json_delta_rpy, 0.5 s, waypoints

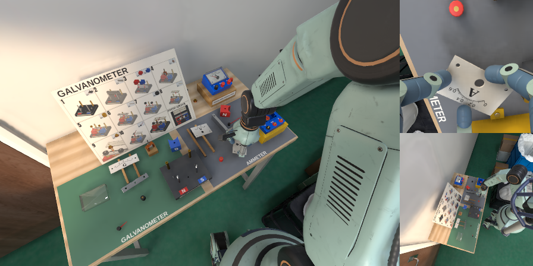R 364 30 51, 2 0 -100, 97 -23 2, 45, tips 0 -26 145, 29 14 146, -30 14 146. Base. Camera 41 206 677, 53 -4 -85, -7 -100 0

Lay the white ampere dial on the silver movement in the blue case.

{"arm": {"position": {"x": 47.7, "y": -50.5, "z": 61.4}, "rotation": {"roll": -3.5, "pitch": -1.1, "yaw": 53.5}, "grip": 0.21, "thumb": {"thumb_x": 0.0, "thumb_y": 4.3, "thumb_z": -1.4}, "index": {"index_x": -11.2, "index_y": -3.6, "index_z": -3.3}, "middle": {"middle_x": 11.7, "middle_y": -4.2, "middle_z": -3.4}}, "base": {"forward": 0.1, "left": -0.1, "turn_left": 0.0}}
